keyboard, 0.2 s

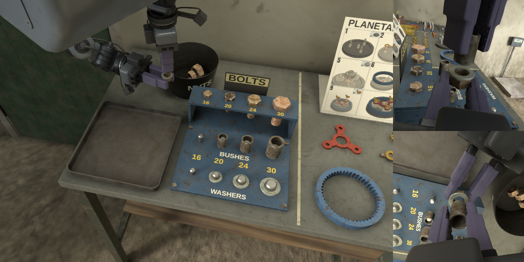R -74 555 665, 0 100 0, -23 0 97, 22. L -78 615 668, 89 0 -45, -45 0 -89, 23. Base. Camera 804, 1 78 62, 100 -1 0

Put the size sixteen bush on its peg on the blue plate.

R> d13 r13 s10 e4 x21 L> x23
